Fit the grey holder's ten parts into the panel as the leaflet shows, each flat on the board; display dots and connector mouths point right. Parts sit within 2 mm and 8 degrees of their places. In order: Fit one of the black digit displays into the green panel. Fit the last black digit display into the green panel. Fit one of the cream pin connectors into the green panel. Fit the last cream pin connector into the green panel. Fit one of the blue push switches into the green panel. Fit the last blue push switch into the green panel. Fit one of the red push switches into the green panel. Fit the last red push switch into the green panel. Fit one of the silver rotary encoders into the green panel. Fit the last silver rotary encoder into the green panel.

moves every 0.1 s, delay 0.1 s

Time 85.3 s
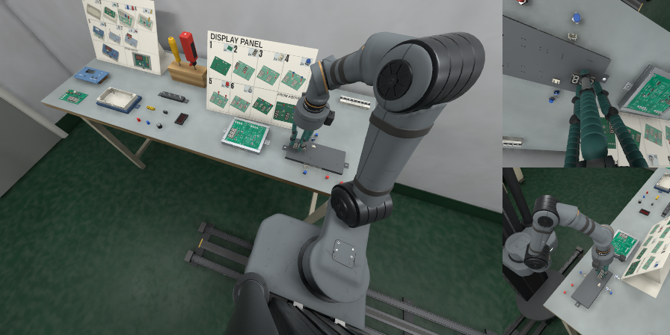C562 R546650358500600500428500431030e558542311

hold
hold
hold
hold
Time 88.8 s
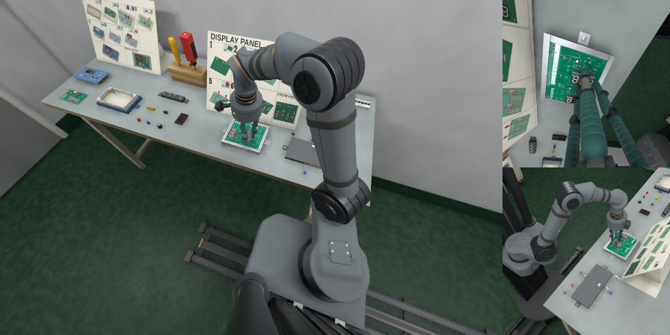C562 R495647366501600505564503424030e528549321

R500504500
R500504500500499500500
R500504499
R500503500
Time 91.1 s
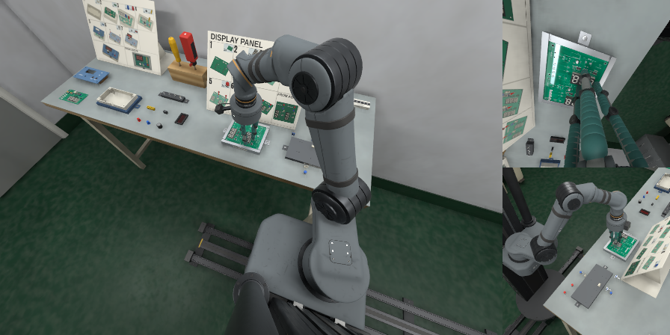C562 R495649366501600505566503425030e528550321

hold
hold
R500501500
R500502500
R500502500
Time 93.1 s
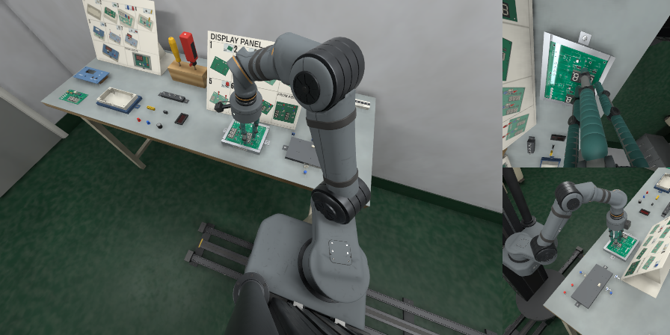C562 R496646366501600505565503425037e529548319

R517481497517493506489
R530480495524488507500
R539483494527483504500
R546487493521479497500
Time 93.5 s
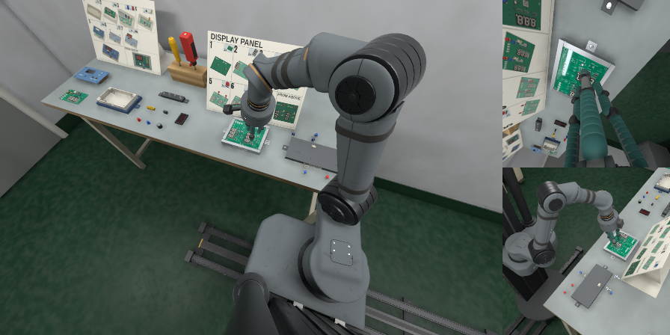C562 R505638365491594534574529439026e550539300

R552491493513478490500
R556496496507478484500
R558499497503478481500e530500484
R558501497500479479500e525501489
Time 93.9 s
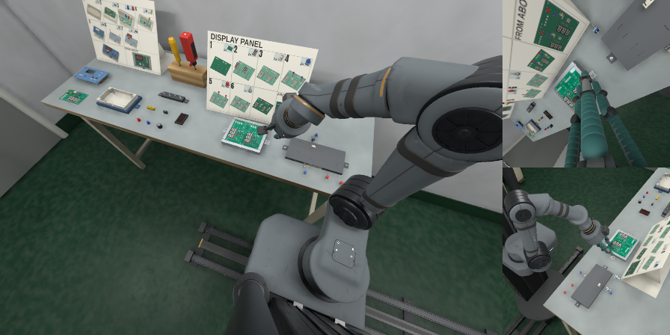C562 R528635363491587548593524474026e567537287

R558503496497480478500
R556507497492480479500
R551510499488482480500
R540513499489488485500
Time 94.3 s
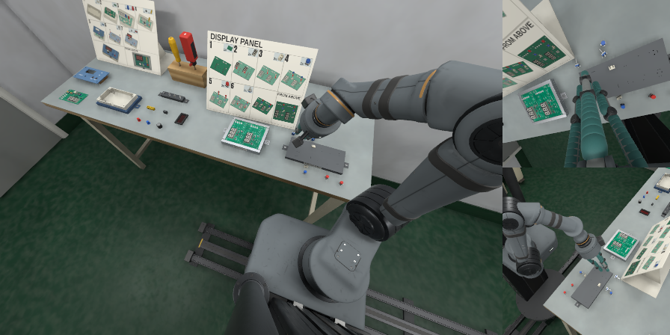C562 R554636361505591540600493504026e572538287

R526513499493494491500
R513510499497497496500
R505507500
R501504500
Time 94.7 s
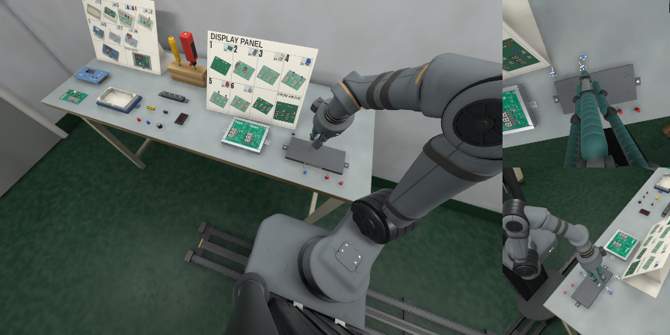C562 R563641360511594532597483515026e571539291

hold
hold
R500500500
hold
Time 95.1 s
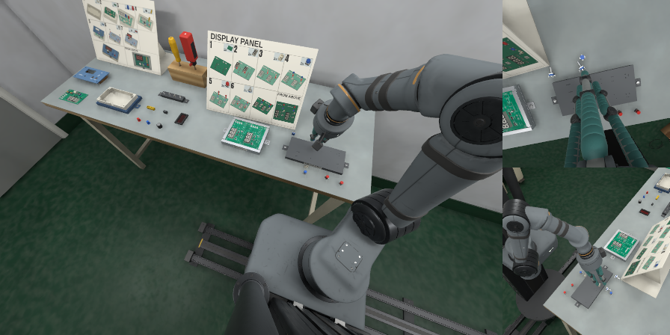C562 R563642360512594533597483515026e571539291

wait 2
R500503498
R499507497
R499512496
R498516497
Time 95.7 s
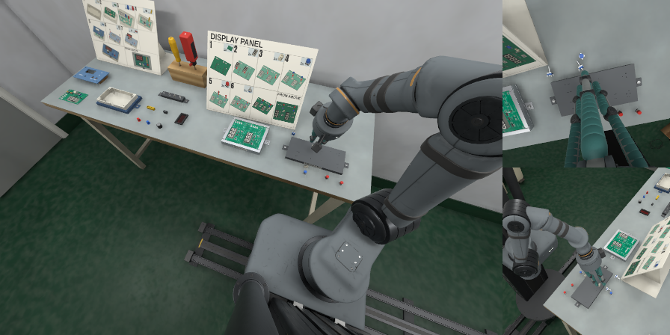C562 R563645359512594533597483515026e571539292

R499516498
R500512499
R500507500500501500500
R500503500
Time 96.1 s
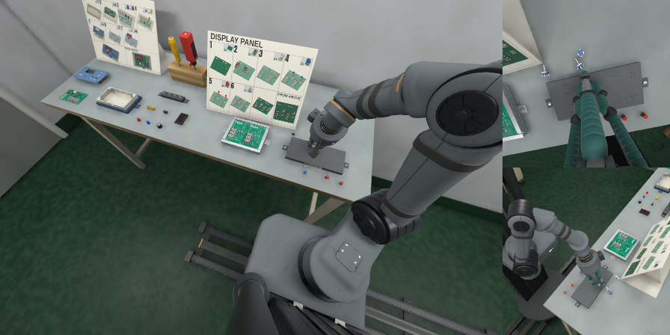C562 R563650359512594532597483514026e569540296

hold
hold
R500500500500500500489
hold
R500500500
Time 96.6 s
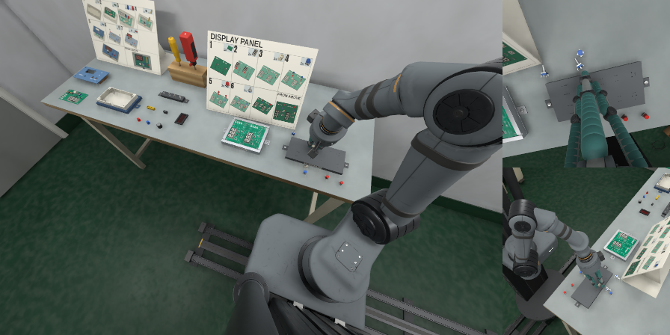C562 R563651359512594532598483514020e569540296

hold
hold
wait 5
R500499500
R500498500
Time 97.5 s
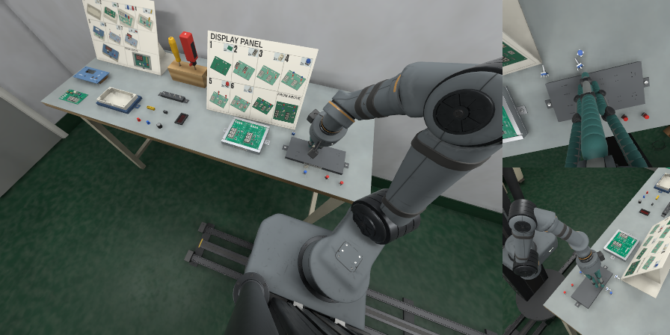C562 R563651359512594532597483514019e569540296

R500496500
R500495500
R500493500
R500491500
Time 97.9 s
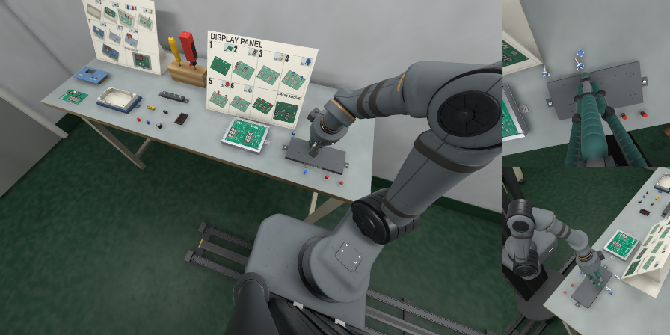C562 R563648359512594532597483514019e570539294

R499490500
R497489501500501501500
R489484503503505504500
R480480505507511507500
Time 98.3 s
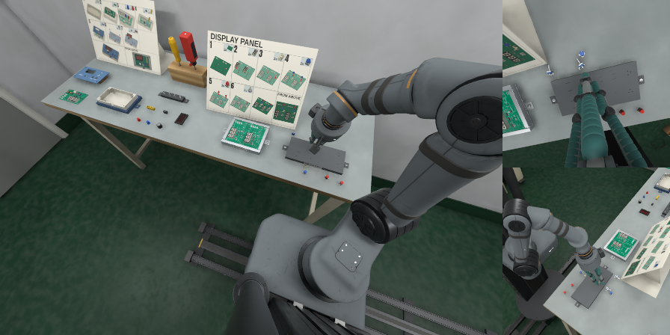C562 R561643359510594534598485510019e571538290

R468481506511519514500
R457484509512525522500
R451489511509528525500
R448493512504530525500
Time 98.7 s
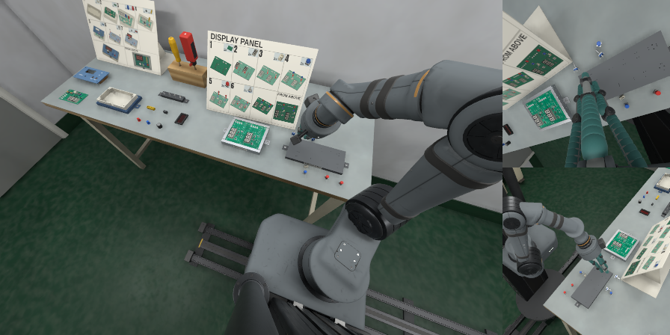C562 R543636363500589547596514475019e569538287

R446496513500531525500
R446499513498531525500
R446502513495531522500
R448503514491531516500
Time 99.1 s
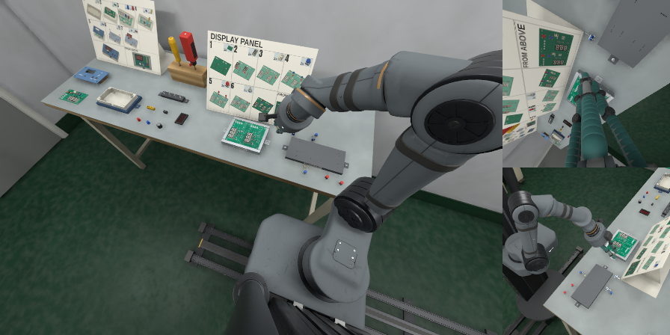C562 R520635369490588546564541435019e557538296

R454505515484529505500
R459507514478527495500
R466509510478521488500
R475510508481516485500
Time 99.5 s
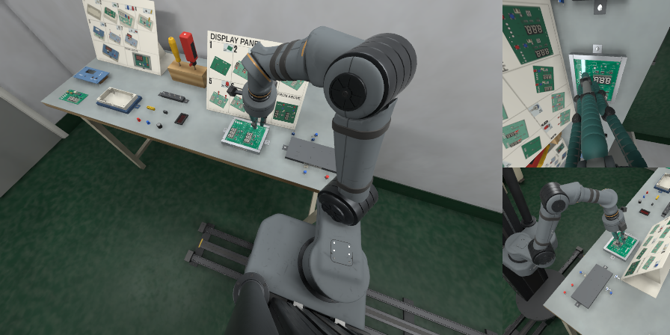C562 R502638374508598519532515406019e531547317

R481509507482513483500
R483512507484510484500
R485516506487507486500
R491515503492503491500
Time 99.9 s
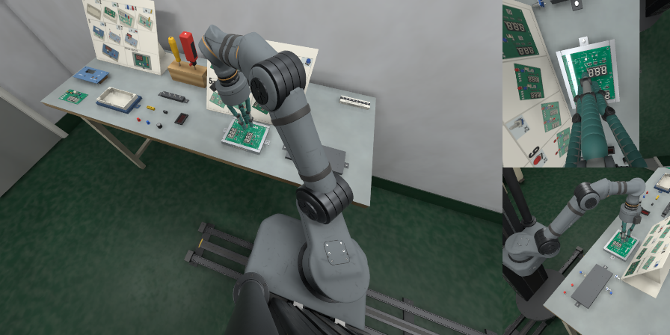C562 R493643377530595491515485402019e505566336

R497511502
R502506501
R502503501
hold
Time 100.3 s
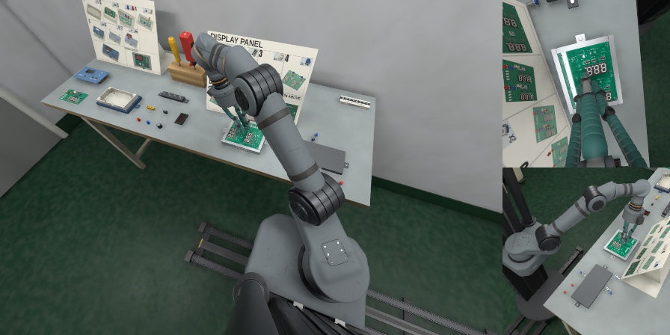C562 R492646377533594488515483403019e502570338

hold
hold
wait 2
R500501500
R500503500
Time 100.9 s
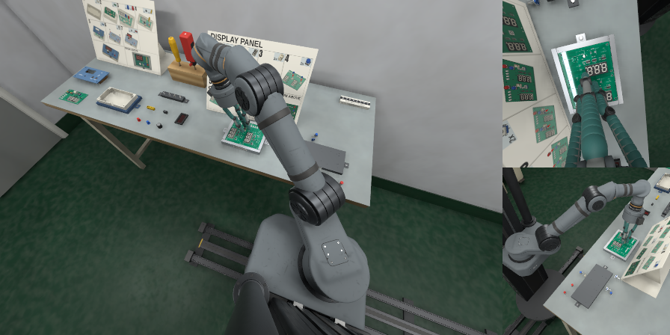C562 R492646377533594489515483403019e502570338

R500505500
R500505500
R500504500
R500503500
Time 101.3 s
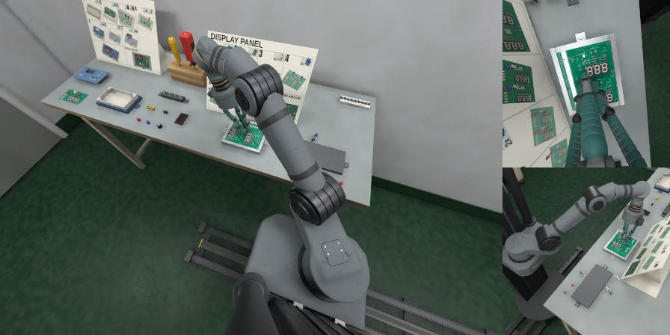C562 R492648377533594489515483403019e502571338

R500502500
hold
R500503500
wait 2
R499502501
R499502501500499500500
R499502500500500500500
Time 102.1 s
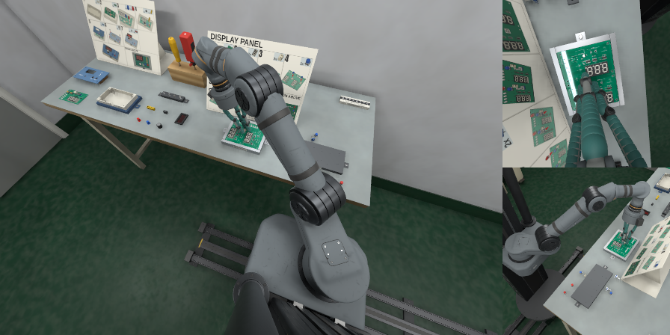C562 R492648378533594488515483403019e502571338

R499502499500502500500
R500502499
R501502500
R501502501499499500500
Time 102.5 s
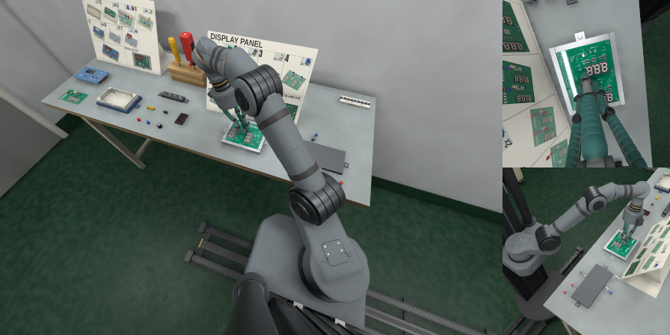C562 R492648377533594489514483402019e502571338

R500502501499497500500
R499502501500499500500
R499502500501501500500
R499502499500502500500
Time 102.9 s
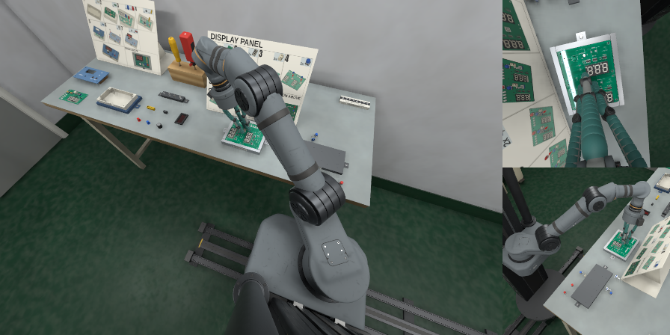C562 R492648378533594489515483403019e502571339

R500502499
R501502500
R501502500500498500500
hold
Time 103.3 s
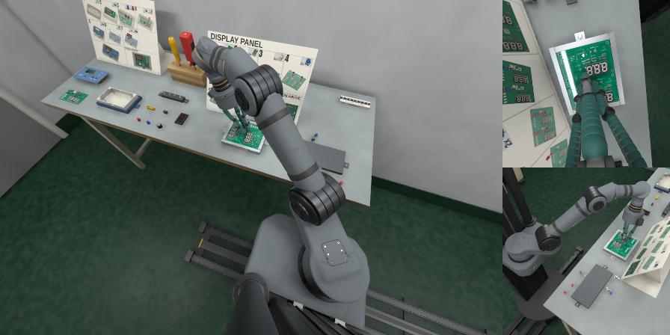C562 R492648377532594488514483402019e502571338

R500502500500500500500
R500502500499501500500
hold
hold
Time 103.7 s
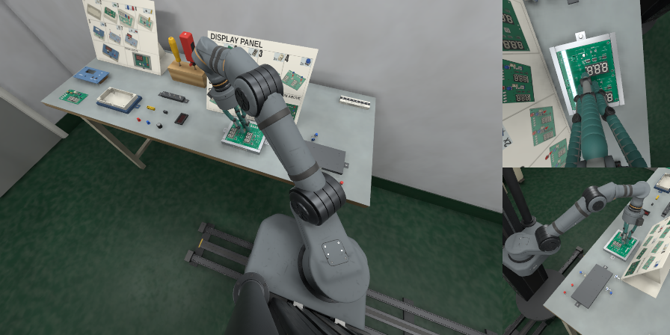C562 R492648377532594488515483403019e502571338

hold
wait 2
R500502500500502500500
R499502500500503500500
R500502499500500500500
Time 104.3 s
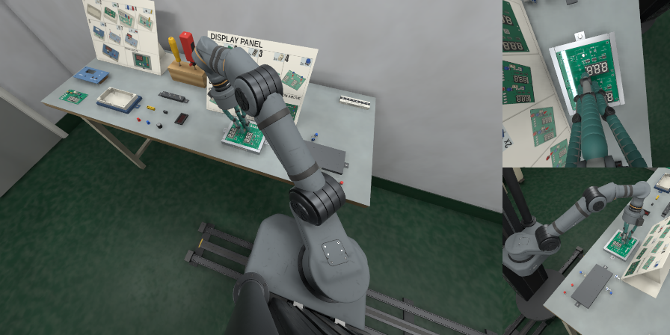C562 R492648377532594488513483402019e502572339

R500502499500497500500
R501502499500497500500
R501500501
R501500501500502500500
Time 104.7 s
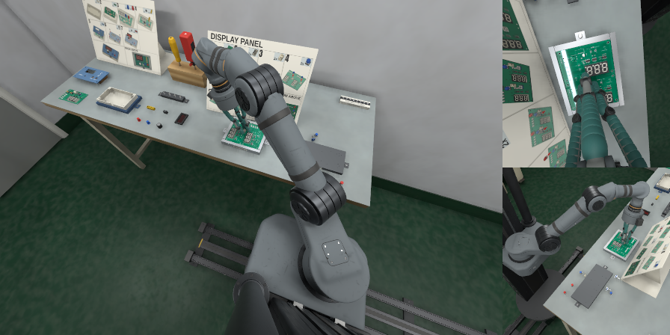C562 R492649377532594489516483403019e502571338

R501500501500504500500
R500500501
R499500501500498499500
R499500500500496499500
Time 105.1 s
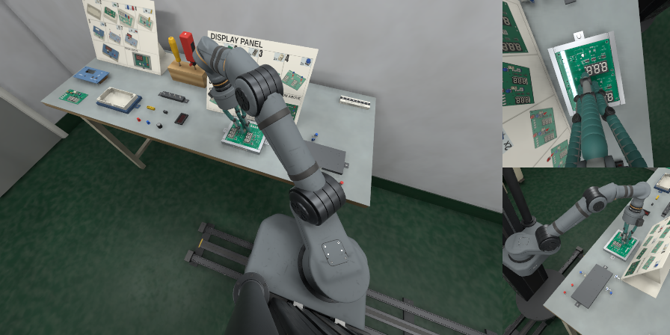C562 R492649377533594488514483402019e502572339

R499500499500497500500
R501500499500501501500
R502500499500504500500
R502500500500503500500
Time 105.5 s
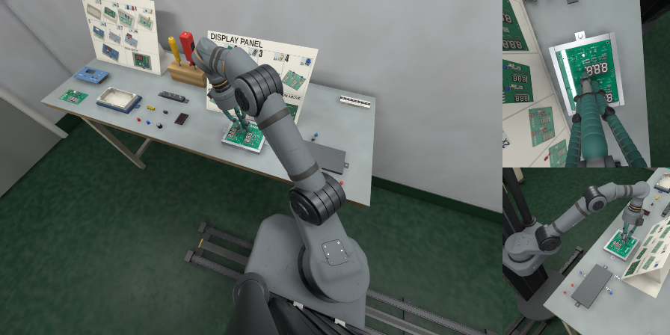C562 R492649377532594488514483402019e502571338

R502500501
R501500502500498500500
R500500502500496500500
R499500501500498499500
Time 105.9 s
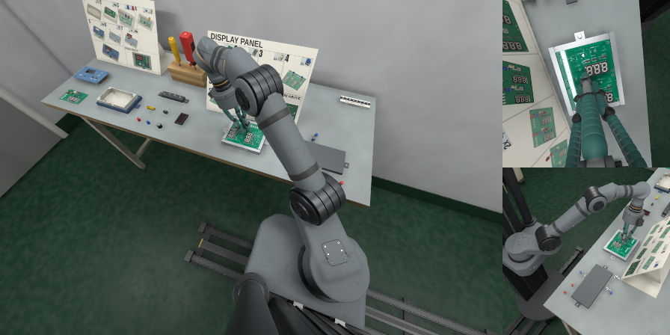C562 R492649377532594488516483403019e502571339

R499500501500502499500
R499501500
R501501500
hold
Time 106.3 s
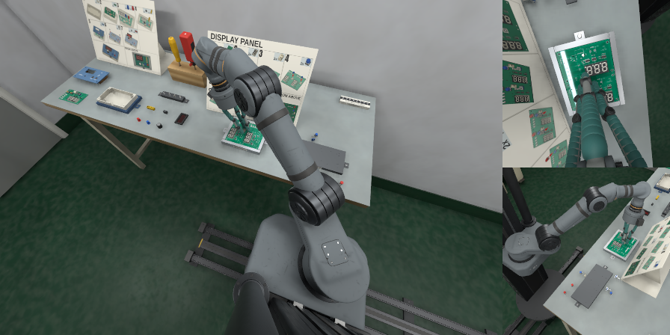C562 R492649377533594488514482403019e502572339

hold
R500501500
hold
R500501500
R500501500
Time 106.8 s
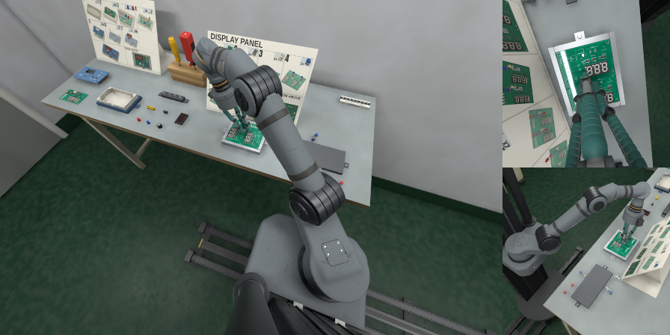C562 R492649377533594488514483402019e502572339

hold
R500501500500500500510
R500501500500500500506
hold
hold
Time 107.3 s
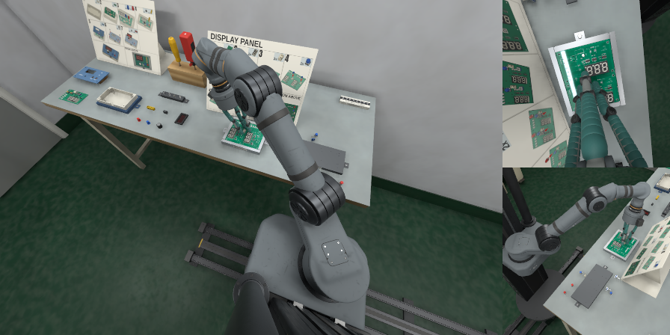C562 R492649377533594488514483402025e502572339

R500500500
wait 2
R500499500
R500497500
R500494500
R500491500
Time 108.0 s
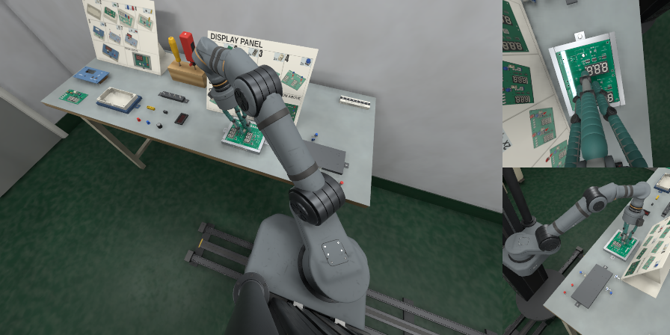C562 R492648377533594488514483402025e502571339

R500490499500499500500
R503489498500497500500
R509485494498487502500
R515481490496474505500
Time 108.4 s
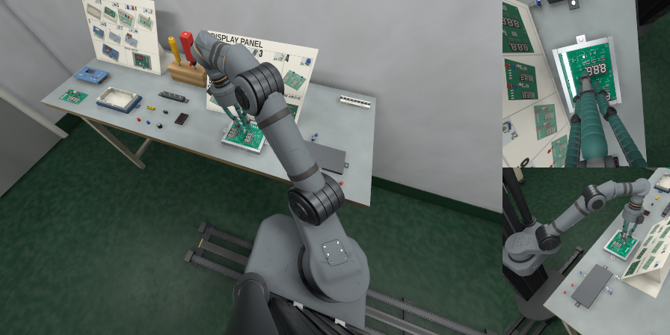C562 R494643376532594490523482404025e504567336

R520482487495464505500
R522487485495457505500
R522491484495455504500
R523492484495455502500e537476472
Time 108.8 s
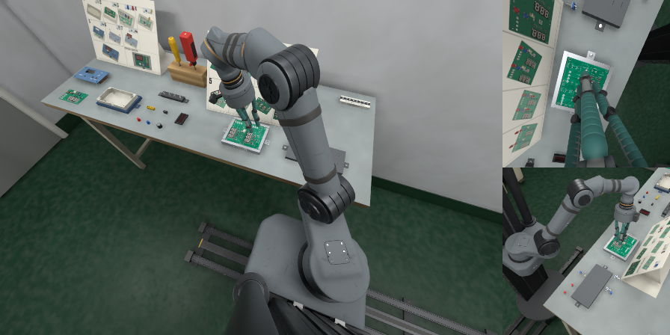C562 R503637370528596503575480437025e518552324

R523494484496454500500
R524496484496454499500
R523497484496454498500
R523497484497454496500
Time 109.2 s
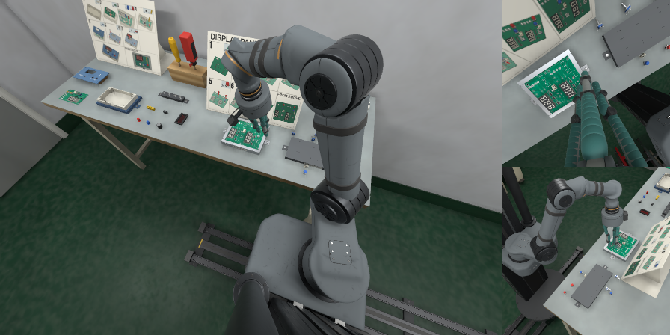C562 R513635363522596516597477503025e534543311

R524498484498454494500
R524499484499455493500
R524500484500455491500
R524500484500455489500
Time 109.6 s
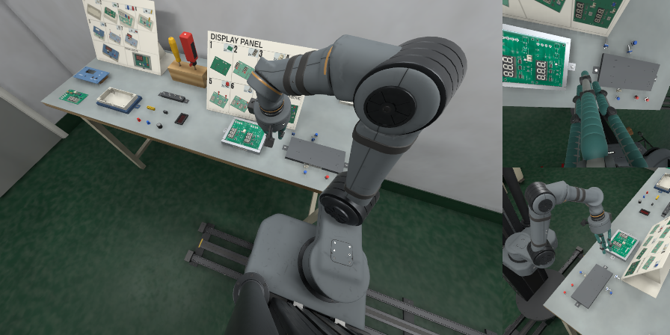C562 R524635356516594529569468565025e550539298

R524501484501456488500
R524502483501457487500
R524503483502457485500
R524504484503457483500
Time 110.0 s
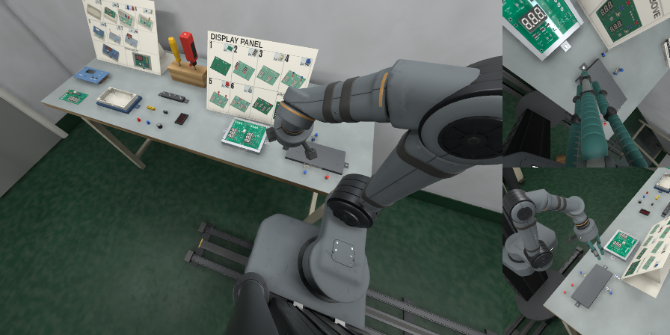C562 R534635349511590542506457590025e565537286

R524506484504458482500
R525507483504459481500e527500477
R525509483504460479500e519499473
R527514478505456476500e513501465
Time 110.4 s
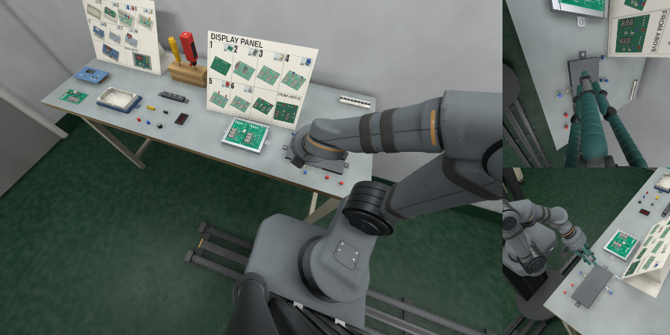C562 R544637343507585552447459574025e576537278

R524518477505462480500e507502468
R517520483503477488500e498503479
R509517493501490495500e493504491
R504513498e493504498
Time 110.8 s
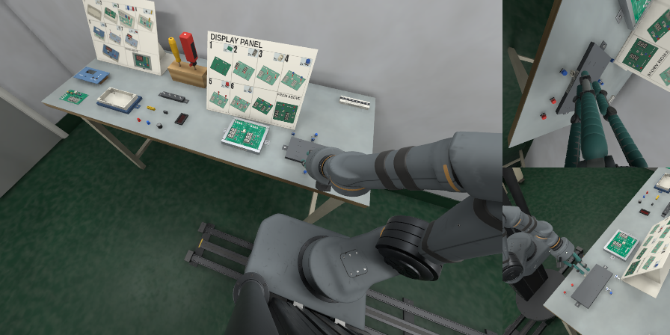C562 R552645337503580559415471544025e576539268

R501507499499500500500e495503500
R500503500e497501499
hold
hold
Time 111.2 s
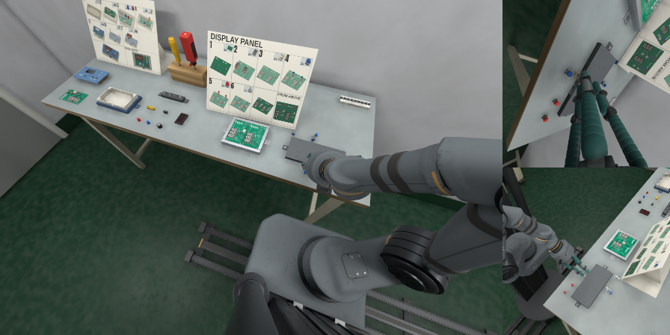C562 R552647336503581559415471545025e574540268

hold
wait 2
R500502497
R500504495
R500506494e495503496
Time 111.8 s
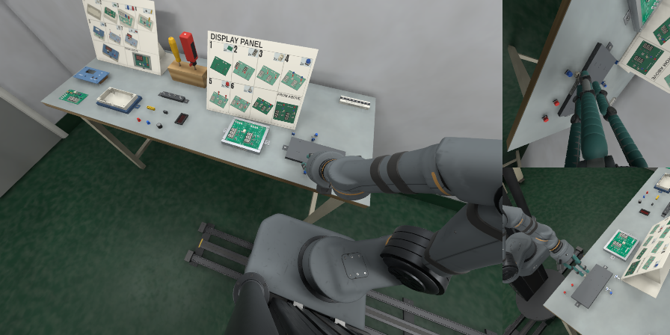C562 R552648336503581559415471545025e574540268

R499507495e494504496
R499505496e495502499
R500503499
hold
